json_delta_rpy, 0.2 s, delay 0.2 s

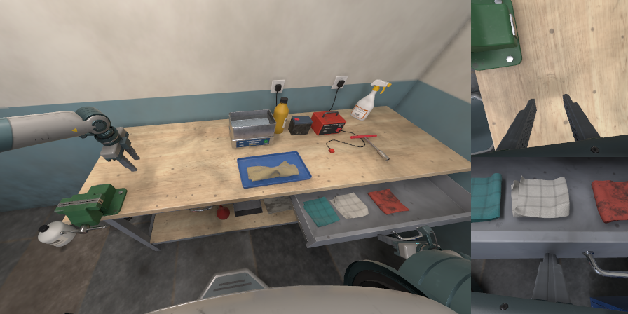R 239 -704 799, 51 -8 -86, -15 -99 0, 0. L 643 377 1032, 14 0 -99, 99 0 14, 50. Base. Head -8 48. Camera 130 -12 1581, 66 -9 -74, -14 -99 0

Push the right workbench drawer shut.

{"right": {"position": {"x": 10.6, "y": -1.1, "z": -0.9}, "rotation": {"roll": -0.3, "pitch": -2.4, "yaw": 1.5}}}
